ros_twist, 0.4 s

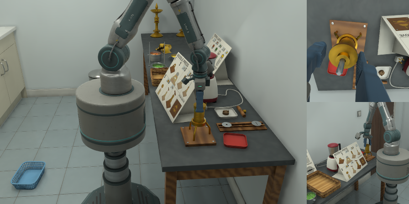R 421 -136 178, 8 7 -99, 30 95 9, 70. Base. Camera -17 -1344 825, 15 88 -45, 98 -17 -1

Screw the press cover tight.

twist: {linear: {x: -0.047, y: -0.005, z: -0.001}, angular: {x: 0.01, y: -0.01, z: 1.58}}
gripper: {position: 0.070}
cmd_vel: {linear: {x: 0.000, y: 0.000}, angular: {z: 0.000}}
